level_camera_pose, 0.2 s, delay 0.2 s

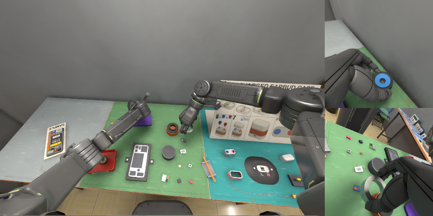R 120 544 324, 0 100 0, -68 0 -73, 46, tips 11 8 104, 19 66 105, 6 67 105, -8 36 47, -18 35 43. L -150 610 533, 20 76 61, 95 0 -30, 22, tips 13 -15 104, 12 -62 105, 5 -37 56, -8 -34 50, -18 -34 46. Base. Camera 1438, 0 77 63, 100 0 0
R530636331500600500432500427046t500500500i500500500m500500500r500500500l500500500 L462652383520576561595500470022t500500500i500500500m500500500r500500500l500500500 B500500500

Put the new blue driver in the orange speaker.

R530636331501600500432500427031t502516498i499491499m500492498 L472642375528576558591500458007t501485497i502515497m500500498r500500498l500500498
